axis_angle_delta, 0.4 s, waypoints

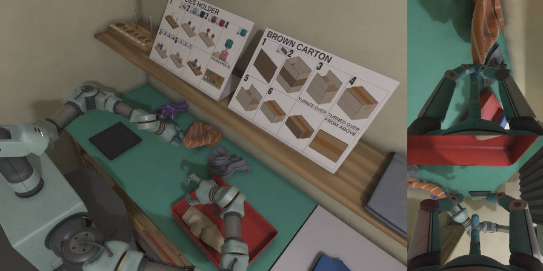R 468 -177 150, 3 79 -62, -85 34 39, 50, tips 0 -33 147, 28 16 147, -28 17 146. L 633 77 108, 62 -21 -76, 78 2 63, 0, tips 0 8 147, 5 -5 148, -5 -5 147. Base. Camera 47 -579 1043, 53 46 -71, 70 -71 6

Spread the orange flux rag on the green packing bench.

right position: 0.0 0.0 0.0; gripper: 5.0; thumb: 0.0 0.1 0.0; index: 0.0 0.0 0.0; middle: 0.0 -0.1 0.0
left position: -4.5 -0.2 4.0; rotation: -0.66 0.45 -0.61 9.7; gripper: 4.2; thumb: 0.0 -2.9 -2.0; index: -3.4 2.3 -3.4; middle: 3.2 2.0 -3.1
base: -0.1 0.0 0.0
